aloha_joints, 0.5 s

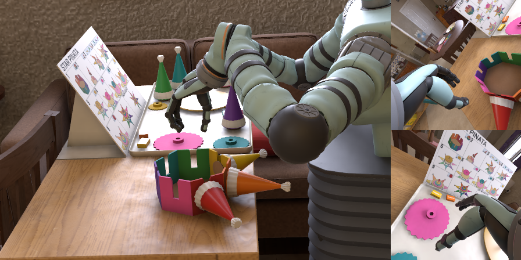R joints 39 33 -21 117 64 -116 96, 518 -160 103, 4 21 -98, 98 -18 0, 81, tips 13 -9 104, 18 88 105, 4 88 106. L joints 32 85 -4 141 103 -102 90, 395 278 223, 0 0 -100, -100 5 0, 36, tips 13 -15 105, 18 -64 105, 3 -64 105. Torso joints 236. Base. Camera 39 1453 716, 26 -89 -38, -96 -26 -7
[0.564, 1.485, -0.075, 2.461, 1.793, -1.781, 1.563, 0.45, 0.013, -0.015, 0.105, 0.018, -0.064, 0.105, 0.003, -0.064, 0.105, 0.678, 0.584, -0.371, 2.047, 1.117, -2.028, 1.671, 1.00, 0.013, -0.009, 0.104, 0.018, 0.088, 0.105, 0.004, 0.088, 0.106, 0.236, 0.000, 0.000, 0.000]

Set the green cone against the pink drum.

[0.564, 1.486, -0.075, 2.462, 1.793, -1.781, 1.564, 0.45, 0.013, -0.014, 0.105, 0.018, -0.064, 0.105, 0.004, -0.063, 0.105, 0.746, 0.741, -0.364, 1.868, 1.082, -1.778, 1.136, 1.00, 0.013, -0.009, 0.104, 0.018, 0.088, 0.105, 0.004, 0.088, 0.105, 0.236, 0.000, 0.000, 0.000]
